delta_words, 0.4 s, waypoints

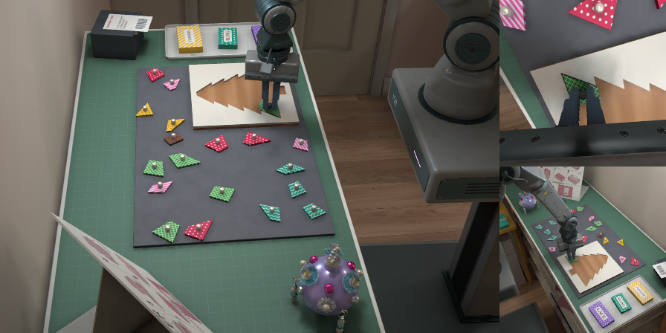R 69 888 1194, 0 100 0, -100 0 9, 9. Camera 924, 2 67 74, 100 -3 0

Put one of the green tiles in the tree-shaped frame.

R right 2 down 4 near 3 close 3
